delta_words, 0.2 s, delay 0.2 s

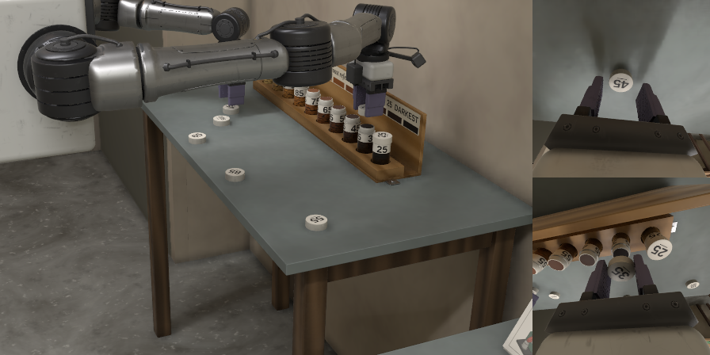R 216 575 1643, 0 100 0, 39 0 -92, 38. L -76 657 1945, 0 100 0, 39 0 -92, 53. Base. Camera 1518, 0 41 91, 100 -1 0

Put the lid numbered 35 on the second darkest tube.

R down 9 away 1 tipaway 0 close 10 L down 7 tipaway 0 B500500500
